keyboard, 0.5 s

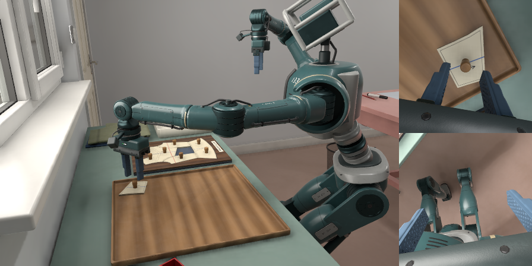R 241 201 1466, 0 100 0, 29 0 96, 110. L -223 438 971, -1 100 0, -82 -1 57, 42. Base. Camera 495, -1 31 95, 100 5 0

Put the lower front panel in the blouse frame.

L> f25 s2
